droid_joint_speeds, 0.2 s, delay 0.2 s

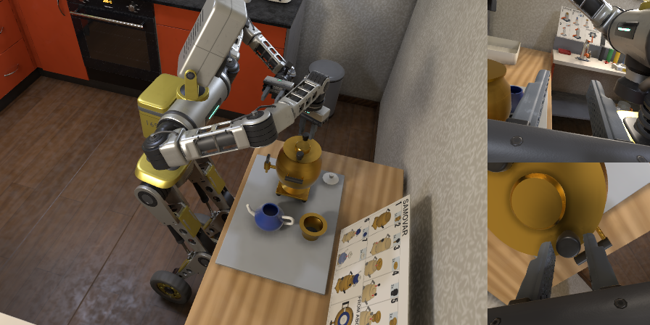R joints 114 -13 -98 65 -63 88 4, 399 139 252, 0 0 -100, -95 31 0, 31. L joints 68 109 -95 127 5 74 -118, 229 231 277, 1 -99 12, -100 -1 0, 40. Torso joints 357. Base. Camera 550 -925 1202, -23 65 -73, 93 38 5

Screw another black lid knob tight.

[-0.15, 0.00, 0.19, -0.02, -0.23, 0.15, -2.08, 0.72, 0.00, 0.00, 0.00, 0.00, 0.00, 0.00, 0.00, 0.64, 0.000, 0.000, 0.000, 0.00]
